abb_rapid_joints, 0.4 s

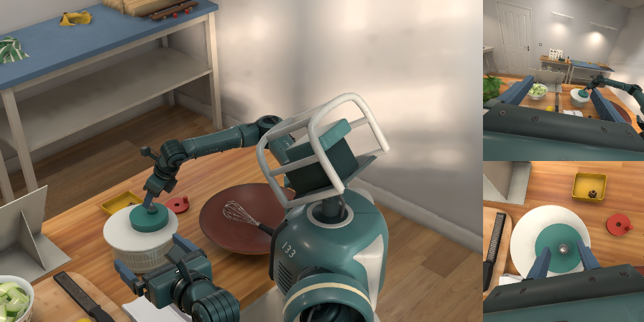R joints 89 73 -86 103 -112 77 55, 517 -429 190, 43 -19 -88, -39 -92 0, 51. L joints 63 53 10 117 -77 80 5, 378 253 568, 62 -78 -7, -78 -62 -4, 110. Torso joints 496. Base. Camera 155 1146 1345, 5 -84 -55, -100 -2 -5
T_ROB_R: MoveAbsJ [89.0,73.5,-85.6,103.1,-112.1,76.8,54.7], vmax, fine, tool0;
T_ROB_R: g_MoveTo 50.5;
T_ROB_L: MoveAbsJ [62.9,53.2,10.3,116.7,-77.1,80.3,4.9], vmax, fine, tool0;
T_ROB_L: g_MoveTo 110.0;
Set_torso [495.8];
Set_base [0.0,0.0,0.0];

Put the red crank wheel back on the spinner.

T_ROB_R: MoveAbsJ [90.3,78.2,-82.6,97.6,-109.9,78.9,48.6], vmax, fine, tool0;
T_ROB_R: g_MoveTo 70.1;
Set_base [-0.2,-0.1,0.0];
